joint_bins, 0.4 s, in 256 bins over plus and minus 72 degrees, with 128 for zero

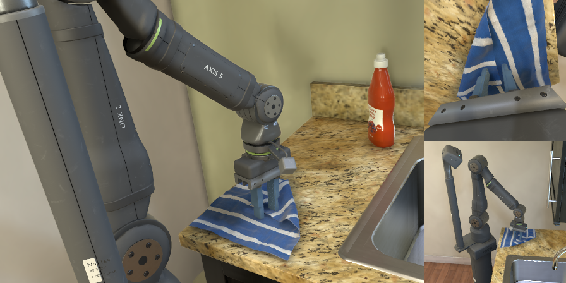R joints 62 9 123 0 52 -92, 163 -263 930, -3 5 -100, -50 86 6, 30. Camera -577 -117 1432, 91 -7 -41, -15 -98 -16

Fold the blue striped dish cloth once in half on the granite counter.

128 128 128 127 128 129 0
